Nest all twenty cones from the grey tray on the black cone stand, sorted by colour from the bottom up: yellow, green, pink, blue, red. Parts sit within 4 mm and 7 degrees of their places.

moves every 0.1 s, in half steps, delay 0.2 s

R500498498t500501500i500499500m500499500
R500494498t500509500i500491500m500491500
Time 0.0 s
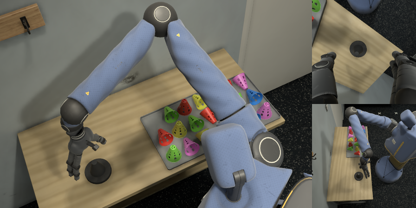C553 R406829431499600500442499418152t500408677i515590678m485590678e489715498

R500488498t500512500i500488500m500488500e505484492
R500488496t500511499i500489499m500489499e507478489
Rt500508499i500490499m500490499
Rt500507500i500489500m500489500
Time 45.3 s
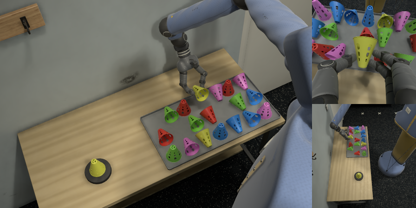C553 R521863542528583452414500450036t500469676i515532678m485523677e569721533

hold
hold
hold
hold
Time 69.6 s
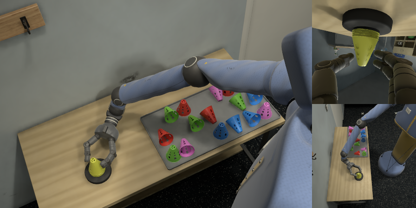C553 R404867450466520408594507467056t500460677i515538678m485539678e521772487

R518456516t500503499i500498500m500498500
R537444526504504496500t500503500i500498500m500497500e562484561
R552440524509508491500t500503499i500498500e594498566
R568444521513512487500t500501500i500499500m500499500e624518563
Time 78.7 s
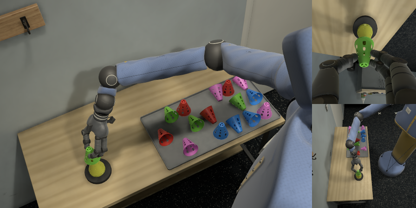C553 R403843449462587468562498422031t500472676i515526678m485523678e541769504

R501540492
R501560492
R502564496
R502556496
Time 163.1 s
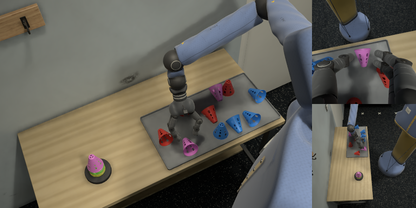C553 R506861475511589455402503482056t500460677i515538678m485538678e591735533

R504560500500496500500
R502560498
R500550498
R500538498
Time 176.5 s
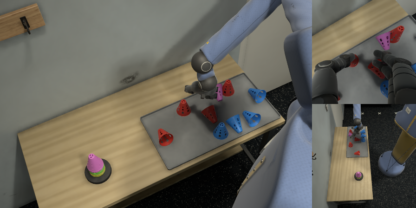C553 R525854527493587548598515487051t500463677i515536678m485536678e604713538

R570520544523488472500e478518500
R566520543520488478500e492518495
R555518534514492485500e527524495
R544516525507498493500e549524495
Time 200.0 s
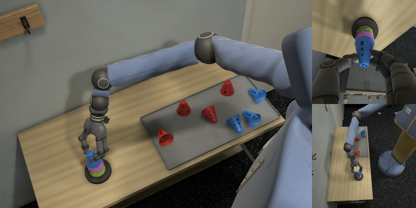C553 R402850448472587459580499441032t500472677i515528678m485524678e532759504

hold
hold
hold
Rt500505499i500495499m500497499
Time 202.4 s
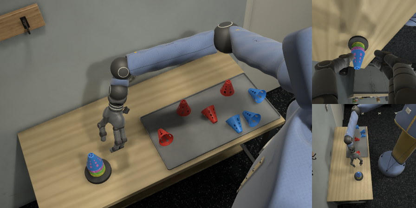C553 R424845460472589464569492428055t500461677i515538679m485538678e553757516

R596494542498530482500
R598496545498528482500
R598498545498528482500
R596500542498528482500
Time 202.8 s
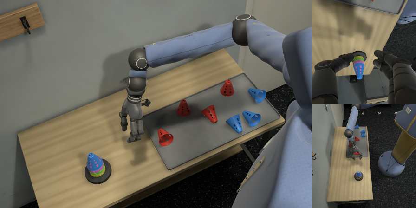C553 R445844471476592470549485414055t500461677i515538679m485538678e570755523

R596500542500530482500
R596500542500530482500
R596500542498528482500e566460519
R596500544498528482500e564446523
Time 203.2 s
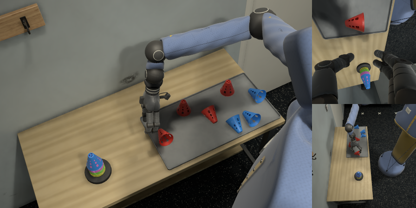C553 R466845481481595474527479406055t500461677i515538679m485538678e587752527

R596500544500530482500e567456517
R596504542500530482500e567470509
R598502545500528482500e570478503
R598504545498528482500e568478501
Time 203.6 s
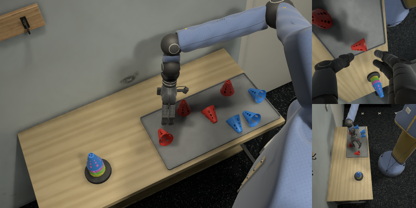C553 R487846491487596476503477403055t500461677i515538679m485538678e602744531

R598504543498530484500
R596504544500530482500
R598504543500528482500
R596504544500528482500
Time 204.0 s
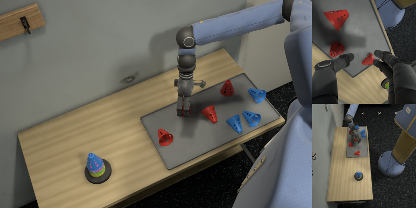C553 R508847502494597477478477405055t500461677i515538679m485538678e617738532

R596504544500530482500
R596506542500530482500
R598506545500530484500
R596508544500528484500
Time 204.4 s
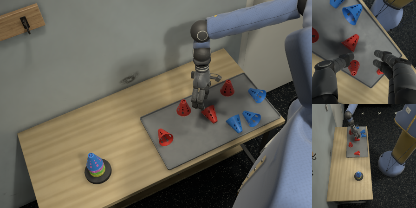C553 R529849512501597478455481413055t500461677i515538679m485538678e631733531

R596508544500528482500
R594508542500530482500
R598508545500530482500
R598510545500530482500e533478493
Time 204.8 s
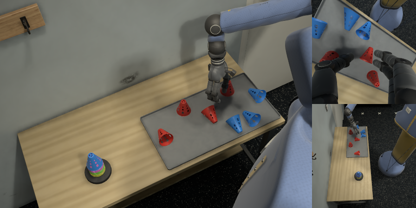C553 R550851522508597476435487425055t500461677i515538679m485538678e642728529

R596512544500530484500
R594512544500528484500
R596514542500528484500
R592516542500526484500
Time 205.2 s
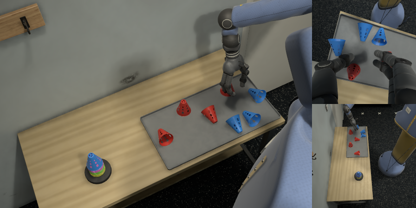C553 R571854533514595473419495442055t500461677i515538679m485538678e651723527

R587518537499522486500
R567516529501514490500
R548512521
R523506509
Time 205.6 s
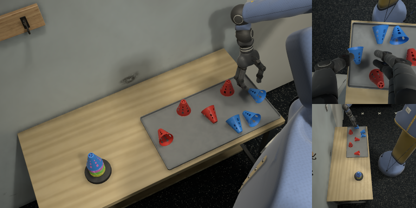C553 R588857541518593469410503457055t500461677i515538679m485538678e656721526

hold
hold
R496516500
R496536504
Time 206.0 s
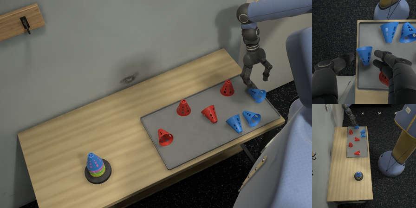C553 R597860546520593468408506461055t500461677i515538679m485538678e657721525

R496554502
R498562500
R498558498
R500544498e476526503
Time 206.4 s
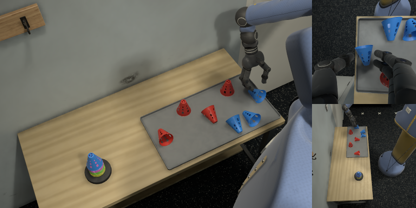C553 R596867547520593468408506461055t500461677i515538679m485538678e654725526

R500534496
R500528496
R500516498
hold
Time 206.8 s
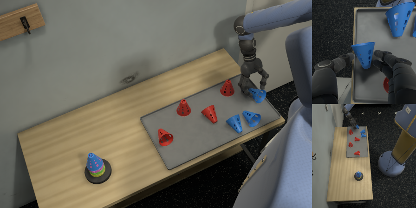C553 R596879547520593468408506461055t500461677i515538679m485538678e649731526

R502496498
hold
Rt500505500i500495500m500496500
Rt500506500i500494500m500495500
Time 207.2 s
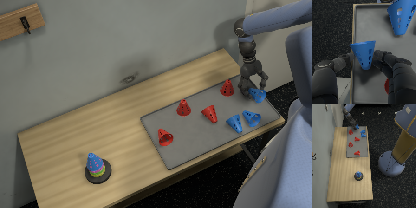C553 R596881547520593468408506461055t500461677i515538679m485538678e648732526

Rt500506500i500494500m500495500
Rt500501499i500499499m500495500
Ri500499499m500495500
Rt500503499i500498499m500499500
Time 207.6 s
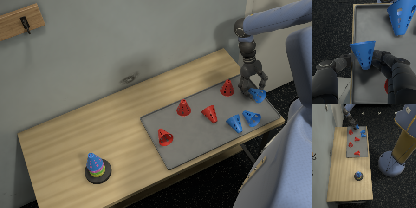C553 R596881547520593468408506461048t500464677i515535679m485534678e649732526

Rt500507499i500495499m500499499
Rt500510498i500492499m500496499
R500494498t500511497i500490498m500494498
R500476498
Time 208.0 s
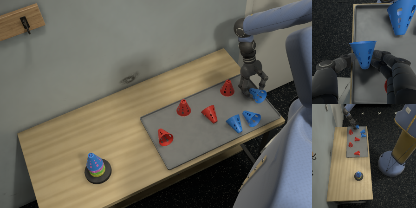C553 R596881547520593468408506461045t500466676i515534678m485531678e649732526

R500454496t500509498i500490498m500494499
R498428496m500494499
R498412498
R500418498
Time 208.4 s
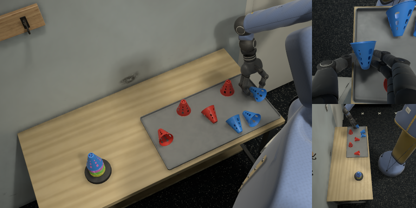C553 R596877547520593469408506461041t500468676i515533678m485530677e651730526

R500440498
R498468498
R500488498
hold
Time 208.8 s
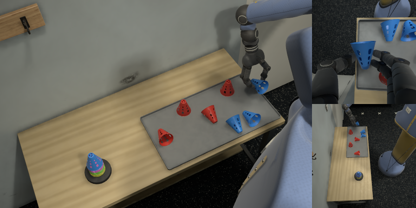C553 R596861546520593469408506461041t500468676i515533678m485530678e656722525

R500496498
hold
hold
hold
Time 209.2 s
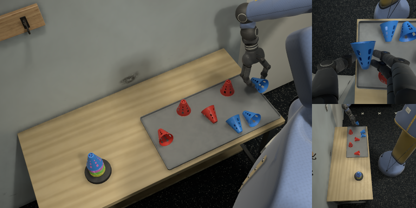C553 R596860547520593469408506461040t500468676i515533678m485529678e656721525

hold
hold
R477488486
R453478473502498502500
R428472460507496509500
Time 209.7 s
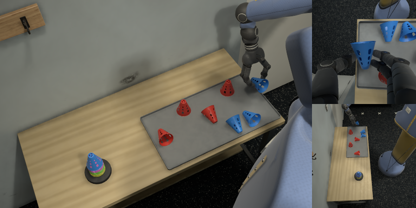C553 R595860546520593468408506461040t500468676i515532678m485529678e656721525

R413470452512494515500
R405470446516494520500
R403472445518494522500
R403474445520494524500e508486499
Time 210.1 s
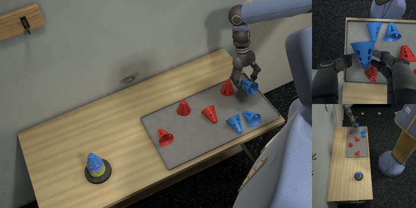C553 R579854538514596475409502458040t500468676i515532678m485529678e656721526

R403476445519492526500
R401476445519492526500
R401478443520492524500
R401478443519492526500
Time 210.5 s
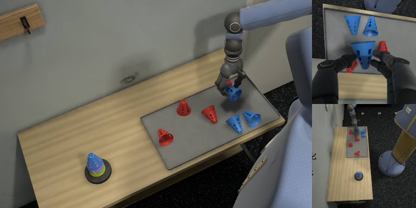C553 R558849527498599490412493453040t500468676i515532678m485529678e657719526

R403478445519492526500
R403478445519492526500
R401480445520492524500
R401482445520492524500
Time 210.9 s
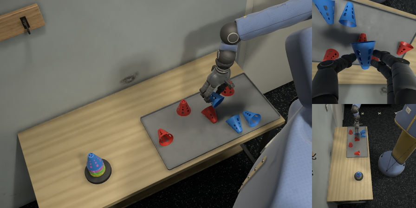C553 R536845516481598503417485446040t500468676i515532678m485529678e654722526

R401482445519492526500e470532503
R401482445519492526500e468534503
R401482445520492524500e464542502
R401484443520492524500e462552498
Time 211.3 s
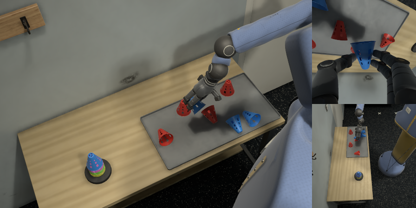C553 R515841505464592515423479439040t500468676i515532678m485529678e647729527

R403484445519492526500e467554492
R401486445521492526500e467558490
R401486445521492526500e465562486
R403486445520492524500
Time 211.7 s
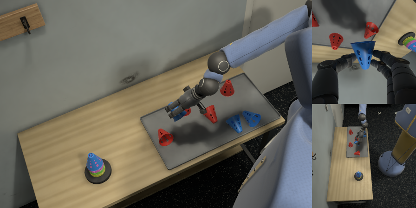C553 R493838493447582524431476432040t500468676i515532678m485529678e637740527

R409488450520494524500
R413490452520494524500
R415492451520492524500e464596458
R413490452520492524500e455598453
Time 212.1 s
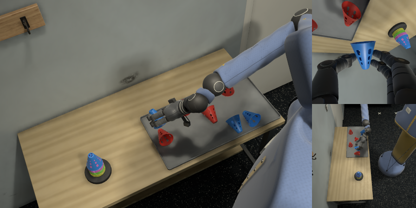C553 R475835484435570530438475426040t500468676i515532678m485529678e626755524

R409492452520494524500
R405492452521494526500
R403496449521492526500
R401496447523492527500e407574446
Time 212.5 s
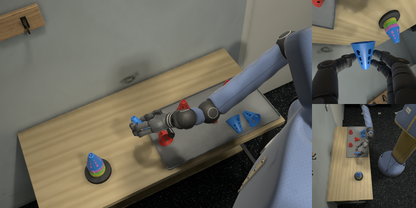C553 R453833472422553534447475419040t500468676i515532678m485529678e614774515

R399496447523494527500e403568443
R399498447523494527500e406562442
R399502447522494524500e410554440
R399506447522494524500e410548438
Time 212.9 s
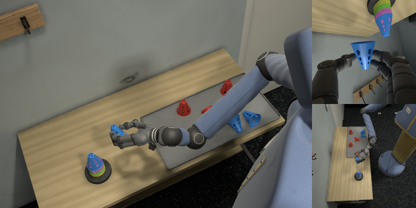C553 R434831463414535536455478413040t500468676i515532678m485529678e595790504

R403510447520494522500e414540441
R415514453516494518500e425532448
R435514465e444520460
R462512478e465510474
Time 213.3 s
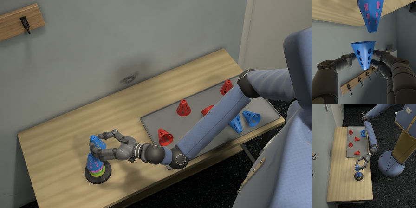C553 R411832451407513535463484408040t500468676i515532678m485529678e576800491

R483504488
R496500496502500500500
R500498498
hold
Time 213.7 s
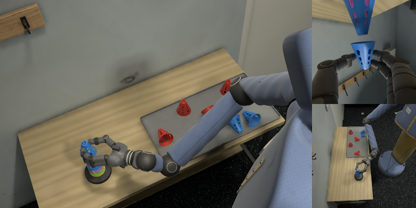C553 R403834447407510535464485408040t500468676i515532678m485529678e567803485

hold
hold
R500500496
hold
hold
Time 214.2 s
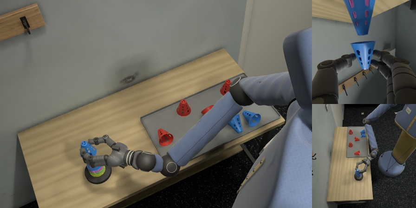C553 R403835447407509535464486408040t500468676i515532678m485529678e567803484

hold
R507518495
R511542493
R511564493
R507568495e500516480
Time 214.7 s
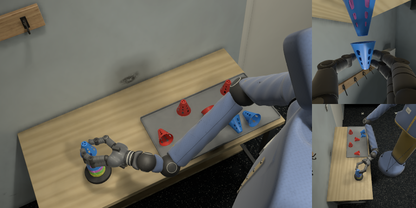C553 R404836447407509535464486408040t500468676i515532678m485529678e567804484

R504562496
R500544498500500500500
R500534496
R502528498
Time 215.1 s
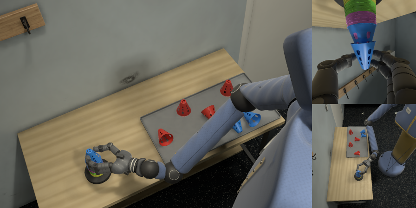C553 R405850446407509535464486408040t500468676i515532678m485529678e568808479

R502516498
hold
hold
hold
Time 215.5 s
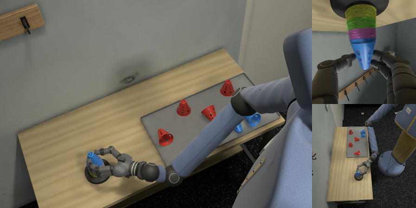C553 R405856446406509534465486408040t500468676i515533678m485529678e568810476

Rt500506499i500493499m500496499
Rt500502500i500498500m500498500
R500496498t500499500i500501500m500501500
Rt500498500i500502500m500502500
Rt500497500i500503500m500504500
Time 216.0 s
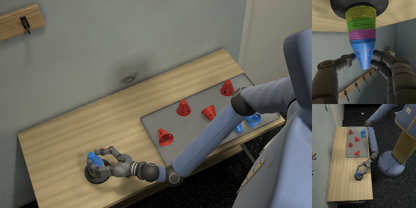C553 R405857446407509534465486408042t500467677i515533679m485530678e568810476

Rt500496500i500504500m500505500
Rt500493500i500506500m500509500
hold
hold
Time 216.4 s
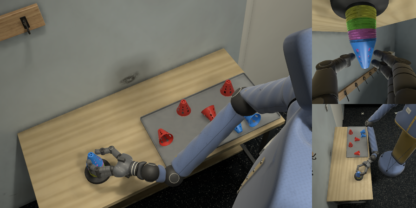C553 R405857446407509534465486408050t500463677i515537679m485534678e568810476

Rt500498500
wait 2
R522488500t500502500i500498499m500499500
R548478505502498498500t500505499i500495499m500497500e537486534
R571476514507492493500t500502500i500498500m500499500e556468562
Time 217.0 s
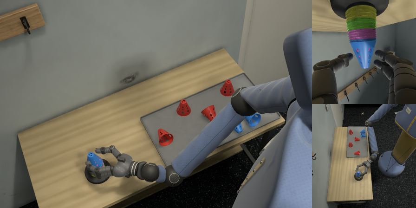C553 R405857446407509534465486408060t500458677i515541679m485540678e568810476

R580480519513486487500t500505499i500496499m500496499e568450580
R578486520518480482500t500501500i500499500m500499500
R572488520520478478500t500500501m500499500
R570490520521476476500t500499501i500501501
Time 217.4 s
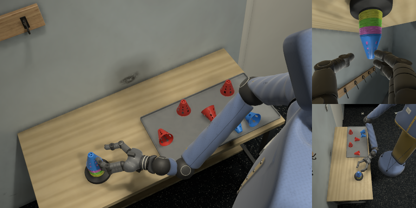C553 R419853449406513530469492405054t500461676i515537678m485538678e579804488

R571492518521476476500t500499500
R570490520520476478500e558412577
R570492520521474476500
R568492521521474476500
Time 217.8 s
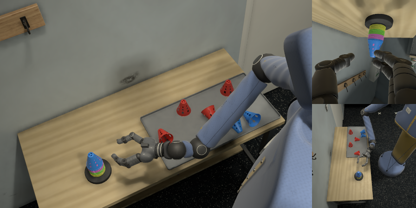C553 R434852454405525518484511402053t500462677i515537678m485538678e593789505

R570494520521476476500
R570494520521476476500
R570494520521476476500
R568494519521476476500e544412543
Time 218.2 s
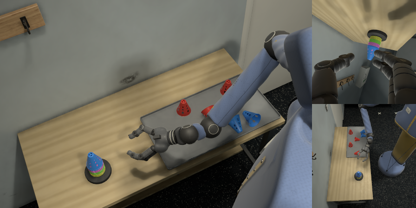C553 R449851458408539507504527404054t500461676i515537678m485537678e604772518

R568496519521476474500
R568494521521476474500
R568494519519474474500
R568494519519476476500
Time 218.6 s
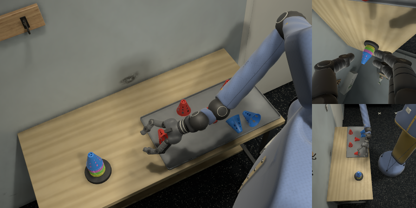C553 R464851463415553500524540411054t500461676i515537678m485537678e614755526

R568496519521476476500
R568498519521476474500
R568498519521476474500
R568498519521476474500e521446512
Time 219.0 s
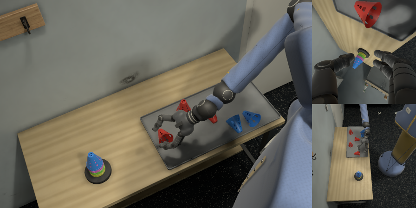C553 R479851468426567496546546424054t500461676i515537678m485537678e623742530

R568498519521476474500e515450510
R566498521521476474500
R566496519521478474500
R569500517521478474500
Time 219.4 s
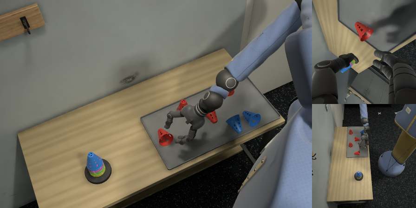C553 R494851472439579496565547441054t500461676i515537678m485537678e628731532

R568500519521476474500
R568500519521476474500
R569500517521478474500
R566502519523478474500e489480507
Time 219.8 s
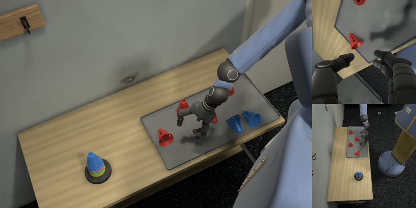C553 R509851477453589500581543460054t500461676i515537678m485537678e632725533

R567502517523478474500
R566502519523478474500
R568502519523478474500
R569504517521478472500
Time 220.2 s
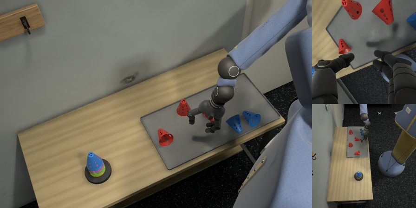C553 R524852482468594508592533481054t500461676i515537678m485537678e631721534

R567506517521478472500
R567506517523478474500
R567506517523476474500
R567508517523476474500e465504506
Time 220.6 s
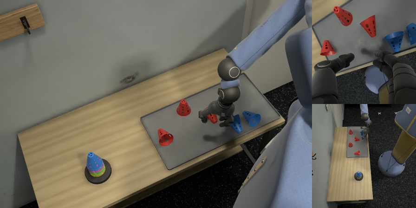C553 R537853486481597517598519498054t500461676i515537678m485537678e629720534

R567510517523478474500
R569514517523480476500
R569518517520482478500
R561518515514488485500
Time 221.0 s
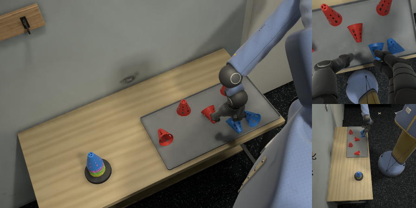C553 R554856491495595532598499519054t500461676i515537678m485537678e624722535

R547514511507494493500
R528508505
R508500501502500498500
hold
